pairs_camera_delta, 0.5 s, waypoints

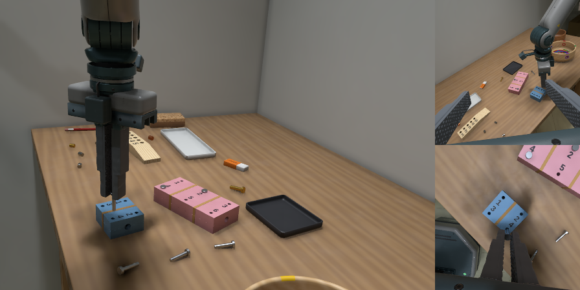R -169 71 664, -7 94 33, 93 18 -32, 11. L -412 -321 728, 84 54 6, -18 39 -90, 128. Camera 392, 7 -94 -34

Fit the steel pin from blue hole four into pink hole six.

R: position x=+136 y=-10 z=+31 rotation rx=+0.7 ry=+0.1 rz=-0.2 grip=-11 | L: position x=+0 y=+0 z=+0 rotation rx=+0.0 ry=+0.0 rz=-0.1
